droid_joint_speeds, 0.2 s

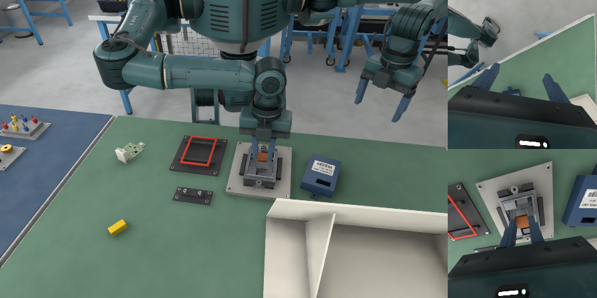R joints 84 13 -93 96 -97 87 -81, 410 17 906, 1 0 -100, 26 97 0, 25. L joints 92 79 -90 129 -88 91 -5, 335 314 968, -1 0 -100, 82 58 -1, 91. Torso joints 393. Base. Camera 910 -93 1400, -73 2 -68, 6 100 -3

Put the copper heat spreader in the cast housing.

[-0.08, 0.01, -0.07, 0.00, -0.09, -0.08, 0.01, 0.87, 0.00, 0.00, 0.00, 0.00, 0.00, 0.00, 0.00, 0.17, 0.000, 0.000, 0.000, 0.00]
